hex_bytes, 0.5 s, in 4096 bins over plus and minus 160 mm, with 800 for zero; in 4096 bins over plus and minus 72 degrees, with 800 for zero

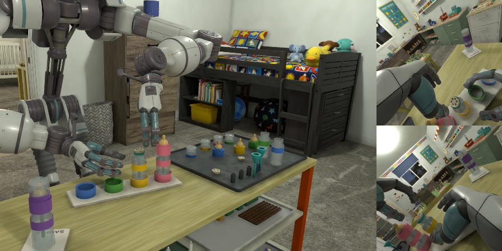R -212 418 1029, 97 25 9, 9 0 -100, 73, tips 21 11 154, 30 104 155, 6 105 154. L -116 327 1018, 0 100 0, -22 0 97, 66, tips 22 -11 153, 30 -98 154, 5 -98 154. Base. Camera 509, 1 27 96, 100 -4 0

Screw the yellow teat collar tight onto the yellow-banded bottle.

7FE7FEA4F80080080062D80080080080080080080080080034AB1D7817F97F97627898027D37FE800800800800800800800800800
